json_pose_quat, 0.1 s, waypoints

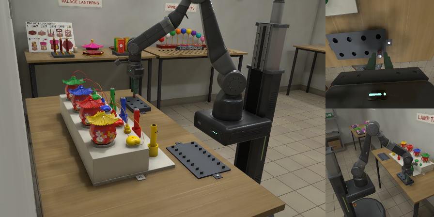R 440 -275 57, 0 0 -100, -2 -100 0, 21. Base. Camera 977 973 460, -46 -82 -34, -88 48 5
{"arm": {"position": [0.440, -0.275, 0.057], "rotation": [0.001, -1.000, 0.010, -0.001], "gripper": 0.021}, "base": [0.000, 0.000, 0.000]}

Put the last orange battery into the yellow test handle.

{"arm": {"position": [0.440, -0.276, 0.057], "rotation": [0.000, -1.000, 0.010, -0.002], "gripper": 0.000}}
